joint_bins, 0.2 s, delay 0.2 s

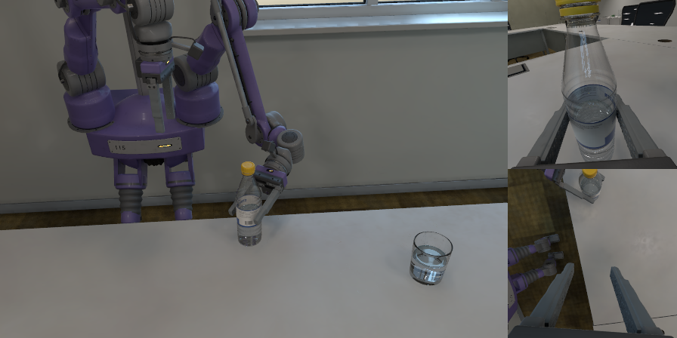R joints -34 30 72 -4 83 139, 472 144 329, 0 0 -100, 97 -25 0, 55. L joints 34 41 155 79 68 89, 509 306 93, 78 -55 -29, -57 -82 0, 58. Torso joints 281. Camera 1373 280 768, -84 5 -54, 7 100 -2

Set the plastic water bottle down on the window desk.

128 128 128 128 128 128 174 128 128 128 128 128 128 254 128
